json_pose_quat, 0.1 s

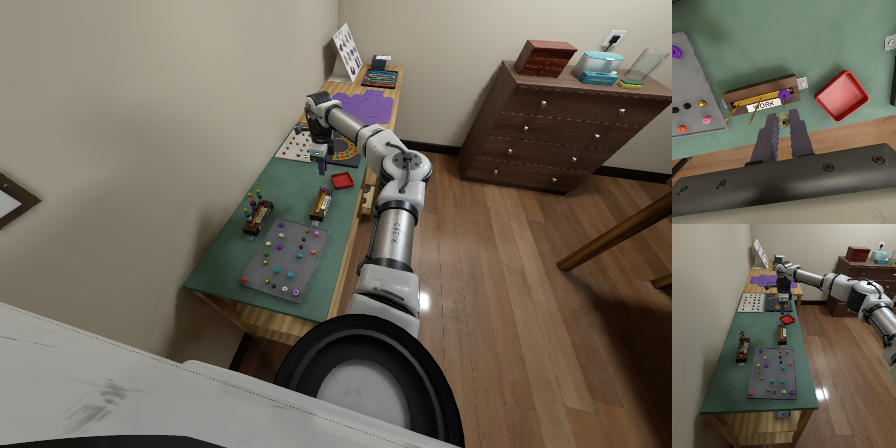R 861 230 148, 0 0 -100, 100 0 0, 15. Base. Camera 243 19 662, 60 16 -79, 25 -97 0
{"arm": {"position": [0.861, 0.230, 0.148], "rotation": [0.000, -0.709, -0.705, 0.000], "gripper": 0.015}, "base": [0.000, 0.000, 0.000]}

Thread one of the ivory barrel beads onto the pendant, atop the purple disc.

{"arm": {"position": [0.862, 0.230, 0.126], "rotation": [0.001, -0.709, -0.705, 0.000], "gripper": 0.011}}
